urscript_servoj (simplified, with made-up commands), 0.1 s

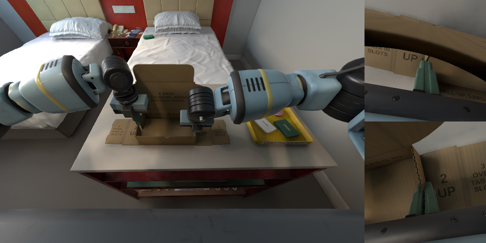R joints 124 21 -106 108 -111 75 -87, 509 -50 851, 34 0 -94, -2 -100 0, 2. L joints 113 39 -85 103 85 -93 66, 506 173 886, 0 0 -100, 2 -100 0, 0. Torso joints 378. Base. Head 0 52. Camera 199 0 1274, 62 0 -78, 0 -100 0
right: servoj([2.1570, 0.3630, -1.8499, 1.8838, -1.9403, 1.3101, -1.5173])
right: rq_move(249)
left: servoj([1.9708, 0.6756, -1.4776, 1.8041, 1.4915, -1.6151, 1.1432])
left: rq_move(255)
set_torso([0.378])
set_base([0.000, 0.000, 0.0000])
set_head([0.0005, 0.9001])

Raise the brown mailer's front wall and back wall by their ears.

right: servoj([2.1522, 0.3575, -1.8521, 1.8749, -1.9433, 1.3077, -1.5178])
right: rq_move(255)
left: servoj([1.9630, 0.6751, -1.4828, 1.8001, 1.4888, -1.6099, 1.1395])
set_base([0.000, 0.000, -0.0003])
set_head([0.0025, 0.8995])
